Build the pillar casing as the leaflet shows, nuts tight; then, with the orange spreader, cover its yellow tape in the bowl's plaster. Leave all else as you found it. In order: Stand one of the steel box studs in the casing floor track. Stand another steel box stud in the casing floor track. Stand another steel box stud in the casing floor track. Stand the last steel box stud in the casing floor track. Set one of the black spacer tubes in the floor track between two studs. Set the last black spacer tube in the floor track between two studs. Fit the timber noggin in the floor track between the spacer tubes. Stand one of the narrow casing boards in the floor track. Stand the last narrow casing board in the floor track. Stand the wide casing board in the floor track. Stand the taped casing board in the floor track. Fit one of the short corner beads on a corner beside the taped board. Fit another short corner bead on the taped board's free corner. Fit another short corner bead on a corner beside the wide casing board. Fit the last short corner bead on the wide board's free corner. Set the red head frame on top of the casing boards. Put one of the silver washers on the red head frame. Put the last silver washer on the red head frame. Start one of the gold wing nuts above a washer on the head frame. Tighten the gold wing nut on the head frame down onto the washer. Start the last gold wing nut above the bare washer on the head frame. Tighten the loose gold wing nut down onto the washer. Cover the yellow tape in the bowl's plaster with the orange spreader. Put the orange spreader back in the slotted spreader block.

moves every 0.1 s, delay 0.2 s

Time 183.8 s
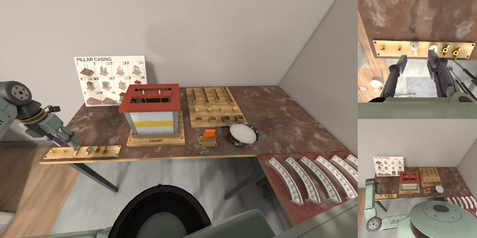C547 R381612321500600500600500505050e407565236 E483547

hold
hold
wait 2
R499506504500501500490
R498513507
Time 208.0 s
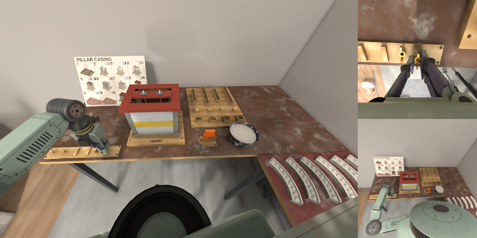C547 R414626321500600500600500507013e408566230 E483547

R517450510499503500500
R519451510499503500500
R520450511500503500500
R520450511500503500500
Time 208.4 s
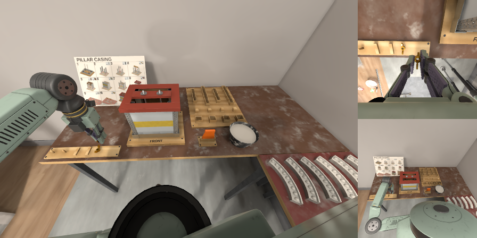C547 R419603323500600500600500504013e409555234 E483547

R521451511500504499500
R523457512500504499500
R526464513500504500500
R533477518500506500500
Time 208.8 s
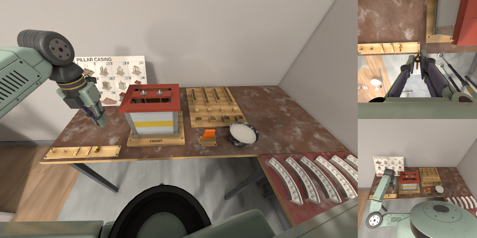C547 R428582328500600501600500498013e412544242 E483547

R541487522500507500500
R546493525500508500500
R548494526500508500500
R548494526500508500500
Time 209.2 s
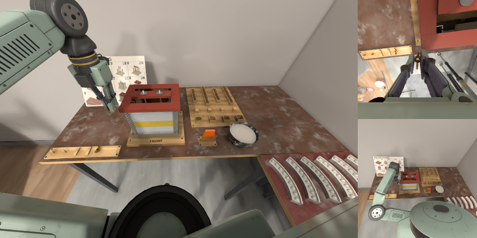C547 R442571335500600500600500490013e416536253 E483547

R546495525500508499500e513495539
R542496522500507499500e509506541
R538497520501506500500e509509539
R530499516501505500500
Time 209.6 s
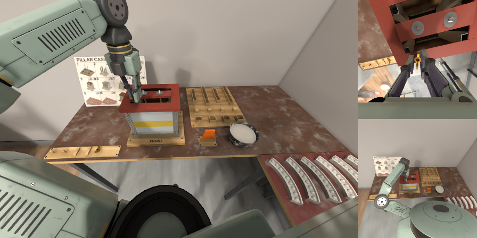C547 R460568345499600500598501480013e422532269 E483547

R523500512500504500500
R515500508500503499500
R509500505
R504500502
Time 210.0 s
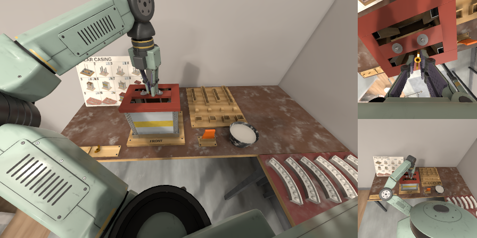C547 R476567353499600500596501471013e426533283 E483547

hold
hold
hold
hold
